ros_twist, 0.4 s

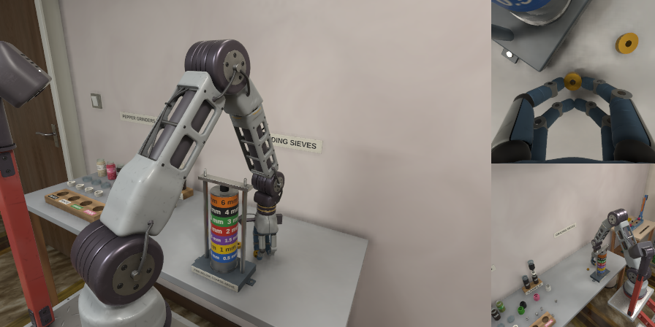R 720 -95 31, -1 0 -100, 76 65 0, 21, tips 19 -18 146, 18 19 146, -18 8 142, -18 -5 142. Base. Camera 6 -414 599, 83 46 -32, 49 -87 3

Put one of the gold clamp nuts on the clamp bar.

twist: {linear: {x: 0.044, y: 0.006, z: 0.216}, angular: {x: 0.00, y: -0.01, z: 0.62}}
gripper: {position: 0.006}
thumb: {thumb_x: 0.000, thumb_y: 0.002, thumb_z: -0.001}
index: {index_x: 0.000, index_y: -0.006, index_z: -0.001}
middle: {middle_x: 0.000, middle_y: -0.003, middle_z: -0.001}
ring: {ring_x: 0.000, ring_y: 0.000, ring_z: 0.000}
cmd_vel: {linear: {x: 0.000, y: 0.000}, angular: {z: 0.000}}
